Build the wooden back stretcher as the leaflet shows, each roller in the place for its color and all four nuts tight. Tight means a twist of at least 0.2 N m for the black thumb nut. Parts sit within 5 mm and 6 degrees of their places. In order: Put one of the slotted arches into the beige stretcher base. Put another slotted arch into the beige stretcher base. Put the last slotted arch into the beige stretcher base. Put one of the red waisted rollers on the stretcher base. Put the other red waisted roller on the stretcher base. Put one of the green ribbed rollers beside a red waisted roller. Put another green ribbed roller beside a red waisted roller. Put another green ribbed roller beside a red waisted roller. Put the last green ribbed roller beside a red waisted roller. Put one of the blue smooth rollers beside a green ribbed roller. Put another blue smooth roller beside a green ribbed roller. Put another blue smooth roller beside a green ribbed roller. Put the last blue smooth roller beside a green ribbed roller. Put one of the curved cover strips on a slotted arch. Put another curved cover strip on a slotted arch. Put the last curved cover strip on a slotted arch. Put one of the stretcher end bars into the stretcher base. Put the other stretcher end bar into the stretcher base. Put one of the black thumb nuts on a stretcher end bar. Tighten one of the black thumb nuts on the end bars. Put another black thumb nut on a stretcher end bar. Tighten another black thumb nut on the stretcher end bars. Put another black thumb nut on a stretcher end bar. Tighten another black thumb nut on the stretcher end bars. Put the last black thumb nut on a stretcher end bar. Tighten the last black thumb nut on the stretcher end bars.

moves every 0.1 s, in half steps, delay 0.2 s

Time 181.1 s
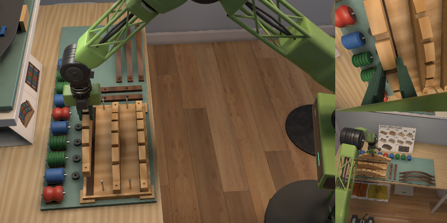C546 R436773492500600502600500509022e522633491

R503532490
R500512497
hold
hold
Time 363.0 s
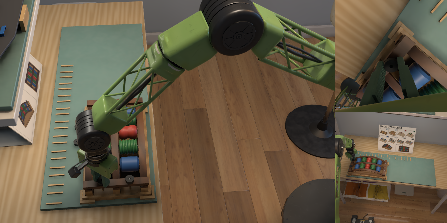C546 R451786444500600500420500561026e536646463

R500502503500546500500
hold
hold
R500502503502496499510
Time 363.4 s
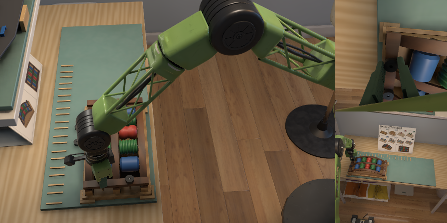C546 R451786444500600500460500592026e536646463

R500500503502488499507
R500500503500460500500
R500498500500432500500
R500500500500422500500
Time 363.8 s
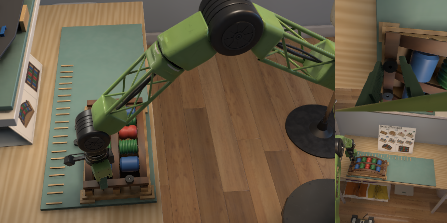C546 R451787445501600500457500590033e536647463

R500500500500422500500
R500500500500422500500
R500500500500420500500
R500500500500420500500
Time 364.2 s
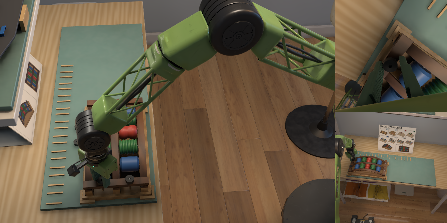C546 R451786445500600501416500554033e536646463

R500500500499420498500
R500500500499420498500
R500500500500422500500
R500500500500422500500
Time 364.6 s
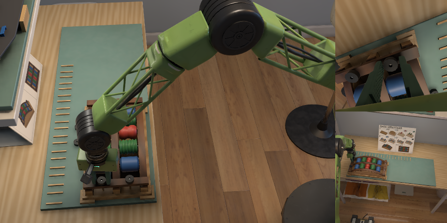C546 R451786445500600500401501487033e536646463

R500500500500420500500
R500500500500420500500
R500500500500420500500
R500500500500422500500
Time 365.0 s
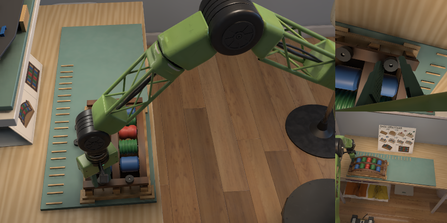C546 R451786445500600500422500438033e536646463

R500500500499422498500
R500500500500420500500
R500502500500420500500
R502500499500420500500
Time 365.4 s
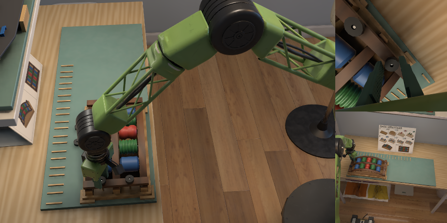C546 R451786445500600500471500404033e536646463

R500500500500422500500
R500500500502422499500
R500500500502420499500
R500500500500420500500
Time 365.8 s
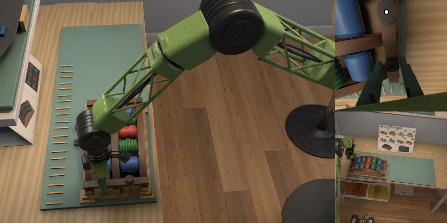C546 R451786445500600500532500405033e536646463

R500500500500420500500
R500500500499422498500
R500500500499422498500
R498500501500420500500
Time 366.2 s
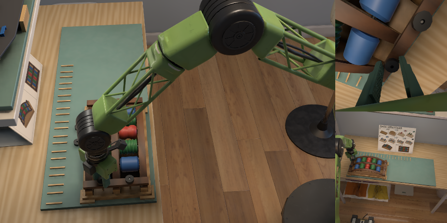C546 R451786445500600501581500442033e536646463

R499500498500420500500
R500500500500420500500
R500500500500422500500
R500500500500422500500
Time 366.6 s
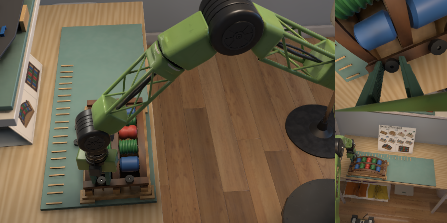C546 R451786445500600500600500499033e536646463

R500500500500420500500
R500500500500420500500
R500500500500420500500
R500500500500420500500
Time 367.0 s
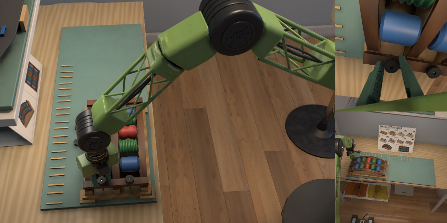C546 R451786445500600501582500557033e536646463

R500500500500422500500
R500500500500422500500
R500500500499426498500
R500500500500454500500
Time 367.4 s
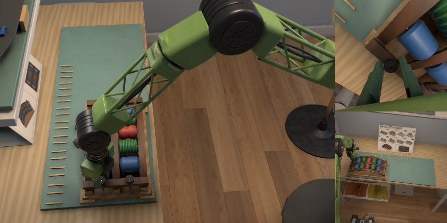C546 R451786445500600501534500594033e536646463

hold
hold
hold
R500500500500504500484
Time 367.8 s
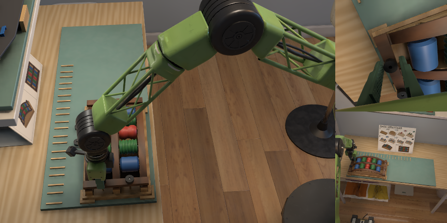C546 R451786445500600501499499600033e536646463

R500500500500512500500
R500500500500538500500
R501498502500566500500
R501498502500578500500
